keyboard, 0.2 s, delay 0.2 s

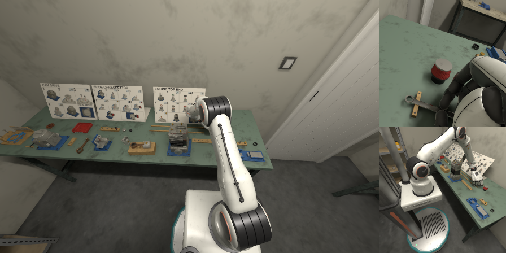R 189 826 683, 13 96 25, 95 -5 -30, 0, tips 25 52 154, 26 78 156, 9 63 91, -15 60 81, -31 58 74. Base. Head 3 49. Camera 1632, 0 76 65, 100 0 0

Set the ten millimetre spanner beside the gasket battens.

> z13 thumb 0 -8 0 index 0 9 0 middle 0 0 9 ring 0 -1 2 little -1 -2 5
